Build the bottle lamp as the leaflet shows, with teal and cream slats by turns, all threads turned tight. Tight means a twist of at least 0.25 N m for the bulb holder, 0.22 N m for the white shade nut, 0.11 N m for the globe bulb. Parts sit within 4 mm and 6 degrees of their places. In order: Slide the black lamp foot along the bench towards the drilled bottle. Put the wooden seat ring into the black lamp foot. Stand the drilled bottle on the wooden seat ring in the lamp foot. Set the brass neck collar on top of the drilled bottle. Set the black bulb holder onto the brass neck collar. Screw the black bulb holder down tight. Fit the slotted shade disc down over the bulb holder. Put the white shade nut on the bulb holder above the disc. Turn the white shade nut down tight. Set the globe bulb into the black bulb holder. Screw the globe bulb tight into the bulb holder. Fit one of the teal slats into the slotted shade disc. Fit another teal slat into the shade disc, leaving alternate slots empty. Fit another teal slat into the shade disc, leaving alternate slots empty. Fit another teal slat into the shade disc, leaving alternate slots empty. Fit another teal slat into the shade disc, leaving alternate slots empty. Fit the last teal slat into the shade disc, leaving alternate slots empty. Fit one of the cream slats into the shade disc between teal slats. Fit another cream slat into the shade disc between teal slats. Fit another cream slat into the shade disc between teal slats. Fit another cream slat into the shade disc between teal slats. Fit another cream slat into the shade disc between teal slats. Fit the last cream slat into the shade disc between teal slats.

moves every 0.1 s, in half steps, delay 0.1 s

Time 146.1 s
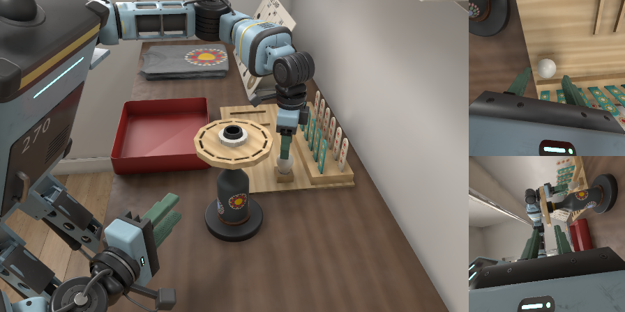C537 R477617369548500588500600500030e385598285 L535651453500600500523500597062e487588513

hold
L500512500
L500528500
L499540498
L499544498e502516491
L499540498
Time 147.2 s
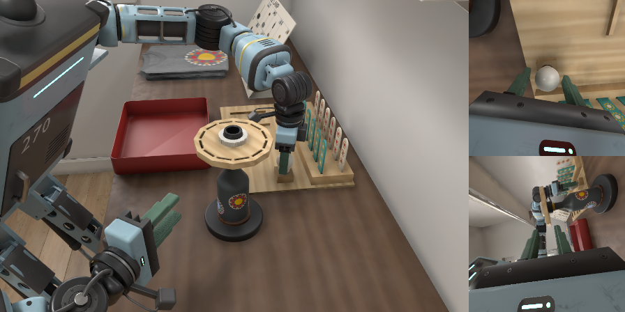C537 R477618369548500588500600500030e385598285 L535663452500600500523500597062e487593511

hold
L500500500
hold
hold
hold
L500484500
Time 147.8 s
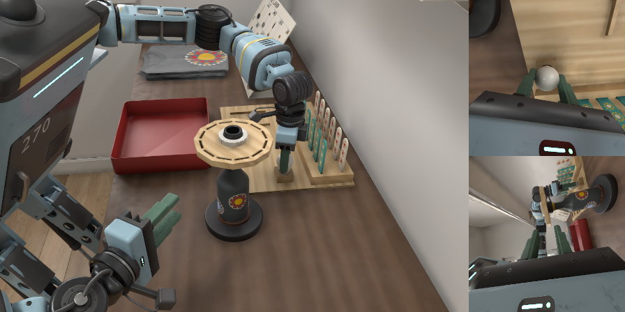C537 R477618369548500588500600500030e385598285 L535663452500600500523500597044e488593511

L500464500
L500438500
L500422500
L498412499500498500500e502454506
L495410495500496500500e501452502
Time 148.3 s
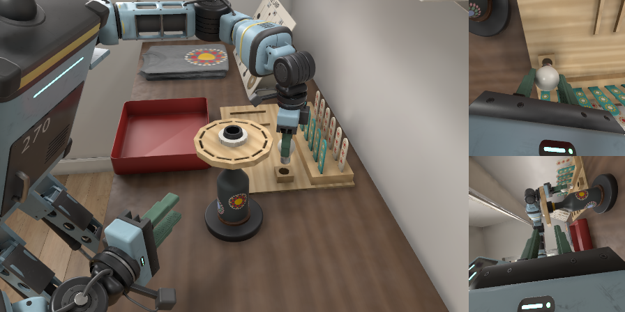C537 R477617369548500588500600500030e385598285 L535648452500600500523500597044e488588512

L489406490500494500500e499452498
L483402484500492500500
L477402477502488501500
L474402472502486501500
L469402469500484500500e499448482
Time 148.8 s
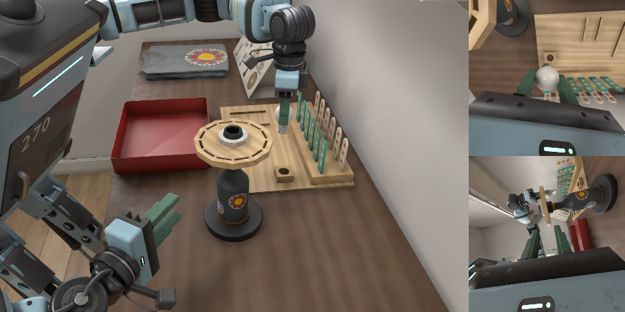C537 R477618369548500588500600500030e385598285 L530620447500600501513500599044e487573510

L463404464500482500500
L455416454500476500500
L445430442500468500500
L437452436501466502500
L434460433501464502500e497468457
